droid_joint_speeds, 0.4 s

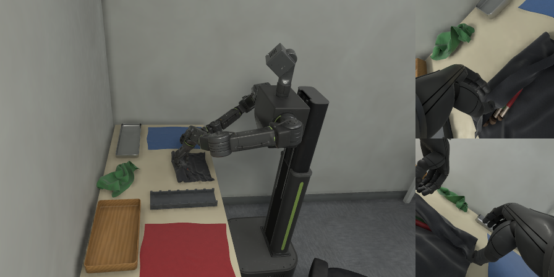R joints -11 56 -27 120 -36 -27 91, 465 -236 70, 57 21 -80, 81 6 59, 60, tips 13 3 105, 18 75 105, 3 76 105, -10 76 102, -23 75 92. L joints 82 6 -109 84 60 -66 90, 497 -69 65, -26 -4 -96, -97 0 26, 17, tips 13 -26 104, 18 -54 105, 4 -56 105, -11 -58 103, -23 -60 92. Torso joints 738. Base. Camera 636 1297 1069, -16 -84 -52, -99 14 7

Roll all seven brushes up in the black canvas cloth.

[0.40, 0.40, -0.30, 0.24, 0.91, -0.30, -0.32, 0.25, 0.000, 0.000, 0.000, 0.000, 0.000, 0.000, 0.000, 0.000, 0.000, 0.000, 0.000, 0.000, 0.000, 0.000, 0.000, -0.02, -0.01, 0.00, -0.01, -0.01, 0.01, 0.00, 0.70, -0.001, 0.016, 0.002, 0.000, -0.008, 0.001, 0.000, -0.004, 0.001, 0.000, 0.000, 0.000, 0.000, 0.000, 0.000, 0.000, 0.000, 0.000, 0.000]
